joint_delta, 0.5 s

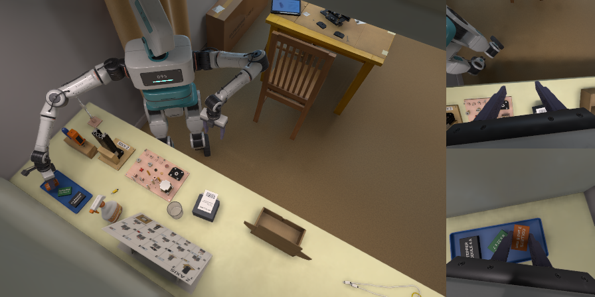R joints 85 68 -122 49 -81 47 44, 460 -718 785, 16 -28 -95, -86 -51 0, 41. L joints 128 50 -121 115 111 -80 22, 403 226 1012, 1 0 -100, 57 82 0, 80. Torso joints 364. Base. Camera 1129 145 2233, -46 8 -89, 16 99 1

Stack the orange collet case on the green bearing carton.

R464354495409479593858497 L500501500501499501500500 B500500500
